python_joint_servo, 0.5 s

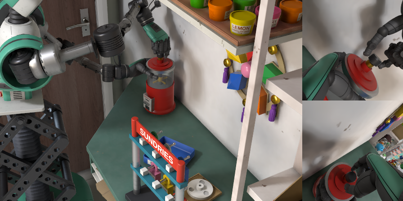R joints 109 10 -98 73 72 -105 115, 571 -40 271, 1 1 -100, 54 -84 -1, 23, tips 15 20 124, 15 73 126, 6 44 74, -10 40 66, -21 40 59. L joints 41 15 -67 101 -41 -77 161, 567 -40 190, 84 -51 -17, -52 -85 0, 96, tips 15 14 122, 21 -111 120, 4 -110 124, -13 -110 120, -28 -104 103. Torso joints 280. Base. Camera 72 -1568 1147, 24 79 -57, 96 -29 0
right.servo_j([1.901, 0.168, -1.712, 1.272, 1.250, -1.833, 2.014])
right.gripper.move(0.023)
right.move_thumb(0.015, 0.020, 0.124)
right.move_index(0.015, 0.073, 0.126)
right.move_middle(0.006, 0.044, 0.074)
right.move_ring(-0.010, 0.040, 0.066)
right.move_little(-0.021, 0.040, 0.059)
left.servo_j([0.707, 0.261, -1.161, 1.755, -0.708, -1.345, 2.815])
left.gripper.move(0.096)
left.move_thumb(0.015, 0.014, 0.122)
left.move_index(0.021, -0.111, 0.120)
left.move_middle(0.004, -0.110, 0.124)
left.move_ring(-0.013, -0.110, 0.120)
left.move_little(-0.028, -0.104, 0.103)
torso.move(0.280)
base.move(0.000, 0.000, 0.000)

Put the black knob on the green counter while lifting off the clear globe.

right.servo_j([1.897, 0.149, -1.709, 1.244, 1.258, -1.858, 2.031])
right.gripper.move(0.015)
right.move_thumb(0.015, 0.027, 0.124)
right.move_index(0.015, 0.067, 0.126)
right.move_little(-0.021, 0.039, 0.060)
left.servo_j([0.707, 0.261, -1.159, 1.758, -0.704, -1.346, 2.815])
left.gripper.move(0.095)
left.move_thumb(0.012, -0.011, 0.126)
left.move_index(0.021, -0.106, 0.122)
left.move_middle(0.005, -0.093, 0.126)
left.move_ring(-0.011, -0.100, 0.123)
left.move_little(-0.027, -0.100, 0.104)
